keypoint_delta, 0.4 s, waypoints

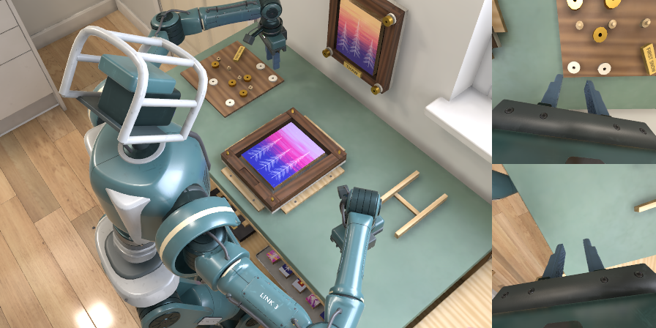R 171 1139 567, 0 100 1, 86 0 51, 33. L 2 1174 1258, 1 100 -1, -38 2 92, 39. Base. Camera 1261, -6 81 59, 100 7 0

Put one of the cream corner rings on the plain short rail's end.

R500500500 L498567498500500499499499499 B500500500
